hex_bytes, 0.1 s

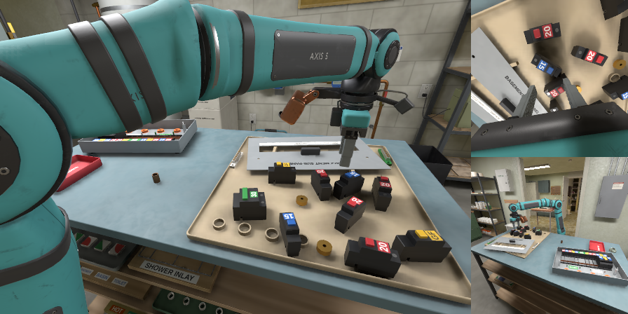R 251 268 459, -1 100 0, -37 0 -93, 53. Base. Camera 1268, -3 49 87, 100 6 0

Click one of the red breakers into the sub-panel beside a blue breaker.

91381682980080080084C800800800
